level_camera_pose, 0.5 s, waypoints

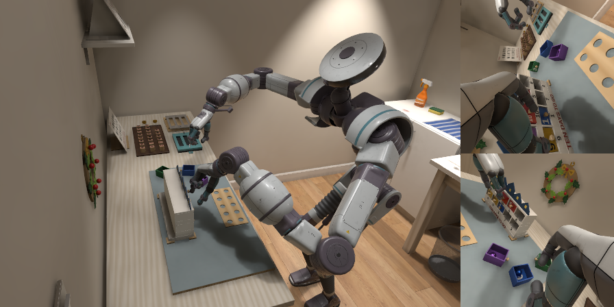R -120 757 1374, -9 99 -11, -65 -14 -74, 18, tips 24 32 133, 25 85 135, 9 55 92. L -93 777 995, -44 87 -24, 47 0 -88, 36, tips 22 -19 153, 22 -97 154, 9 -54 92. Base. Camera 909, 3 51 86, 100 -5 0
R470689594491599489435486426018t500500500i500500500m500500500 L477694499456587476547500412036t500500500i500500500m500500500 B500500500

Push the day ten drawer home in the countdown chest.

Ri501500499 L475694498456587476547500412036
